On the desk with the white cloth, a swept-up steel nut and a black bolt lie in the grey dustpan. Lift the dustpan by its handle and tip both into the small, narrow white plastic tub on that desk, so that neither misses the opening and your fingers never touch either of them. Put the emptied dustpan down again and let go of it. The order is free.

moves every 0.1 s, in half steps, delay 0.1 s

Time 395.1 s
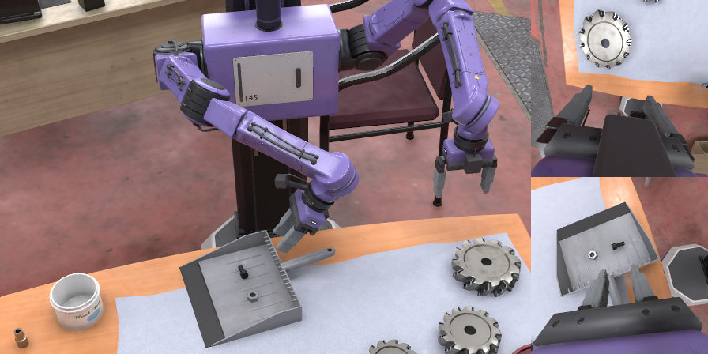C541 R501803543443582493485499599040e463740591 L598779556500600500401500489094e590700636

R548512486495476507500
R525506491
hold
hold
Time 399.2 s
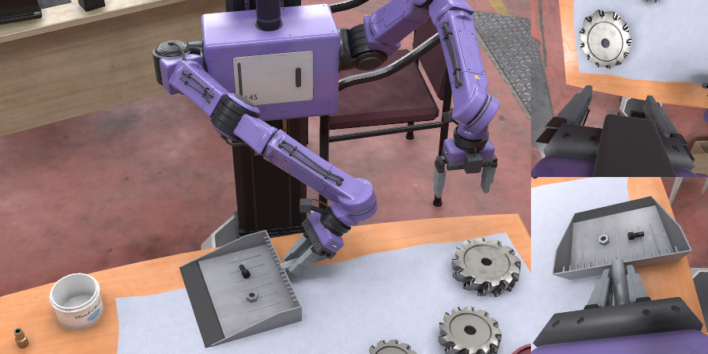C541 R504815538431569477469500595028e475754596 L598779556500600500401500489094e590700636

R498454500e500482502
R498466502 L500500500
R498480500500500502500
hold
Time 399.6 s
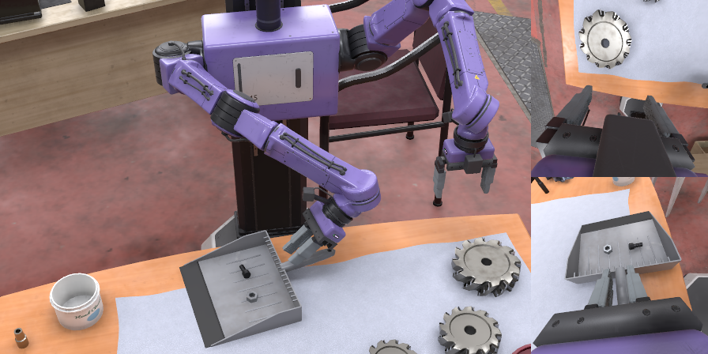C541 R504808538429566476468500595027e475752596 L598779556500600500401500489094e590700636

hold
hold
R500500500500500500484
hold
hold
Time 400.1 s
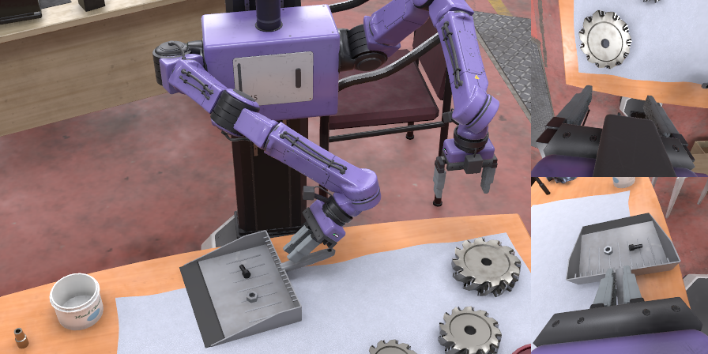C541 R504807538429566476468500595016e475751596 L598779556500600500401500489094e590700636

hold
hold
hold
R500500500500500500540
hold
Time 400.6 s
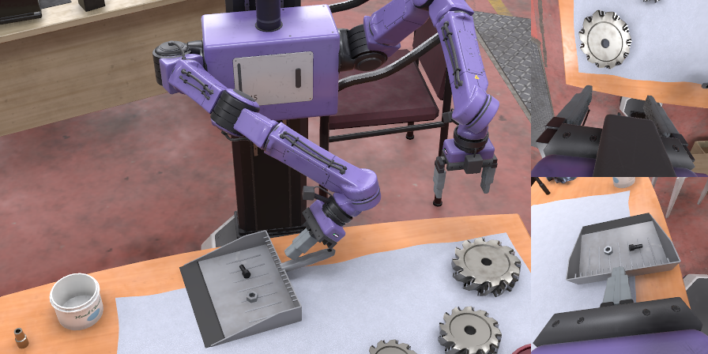C541 R504807538429566476468500595000e475751596 L598779556500600500401500489094e590700636

hold
hold
hold
R502506502501500496500
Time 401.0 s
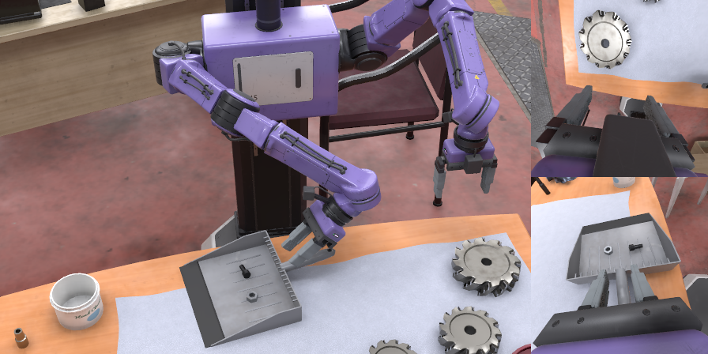C541 R504807538428566476468500595040e475751596 L598779556500600500401500489094e590700636

R504516503503500490500
R508532503506500483500
R510544503507500477500
R512550504507500477500
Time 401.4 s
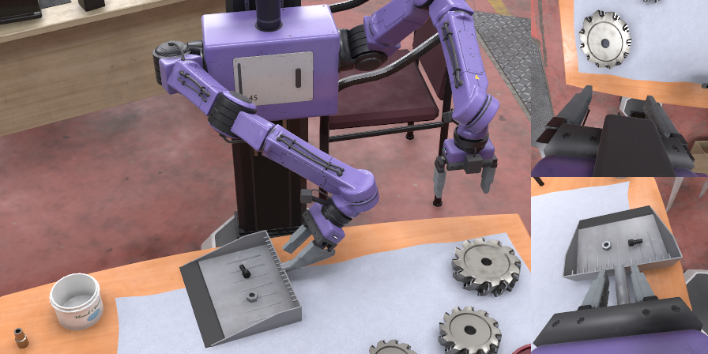C541 R505811538433571478468500595040e474752595 L598779556500600500401500489094e590700636

R508548503507500479500
R500542502
R494534499
R492524497
